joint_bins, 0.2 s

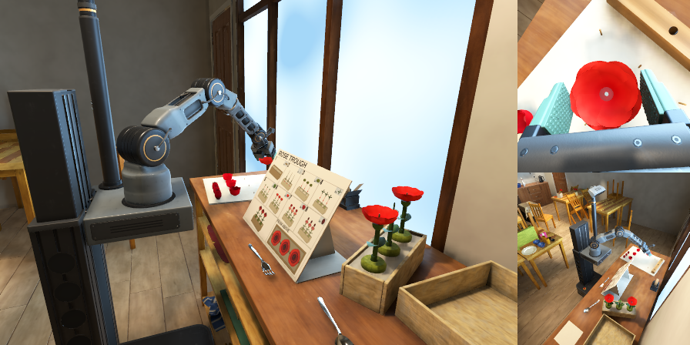R joints -35 56 73 34 13 139, 609 413 147, 46 48 -75, 72 -70 -1, 77. Torso joints 577. Base. Camera 91 -939 500, 32 90 -28, 94 -33 0

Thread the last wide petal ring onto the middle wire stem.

141 98 162 149 127 102 183 128 128 128 128
